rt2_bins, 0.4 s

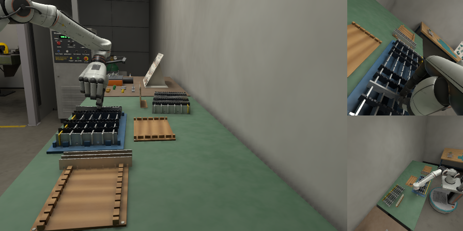R 552 294 77, -6 -7 -100, -28 -96 8, 0, tips 21 57 175, 23 76 178, 9 64 89, -15 61 80, -31 59 72. Base. Camera 482 -863 344, 33 91 -26, 94 -34 2

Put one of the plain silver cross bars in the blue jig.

0 127 128 122 127 124 128 255 128 128 128 128 128 128 128 128 128 128 128 128 128 128 128 128 128 128
